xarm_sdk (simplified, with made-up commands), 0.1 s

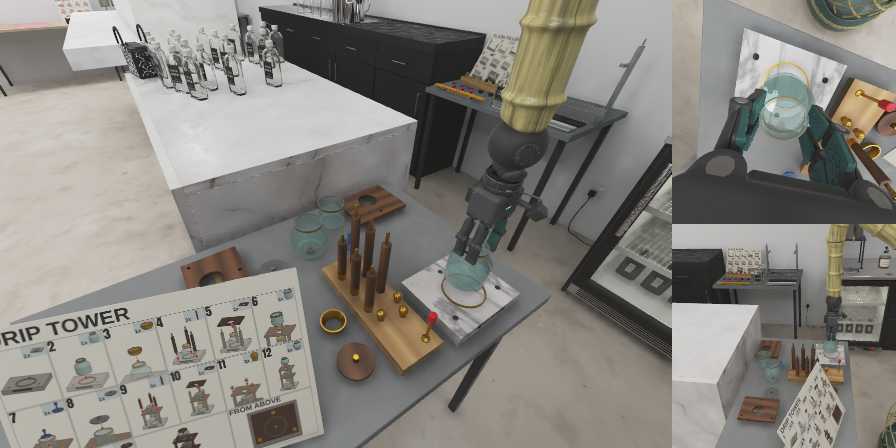R 461 -479 931, 1 -1 -100, 43 90 -1, 54. Camera 480 78 1382, 39 -67 -64, -87 -50 0
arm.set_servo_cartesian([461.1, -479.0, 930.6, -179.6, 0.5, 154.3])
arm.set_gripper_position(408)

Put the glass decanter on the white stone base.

arm.set_servo_cartesian([450.7, -476.4, 916.2, -179.4, 0.3, 154.3])
arm.set_gripper_position(335)
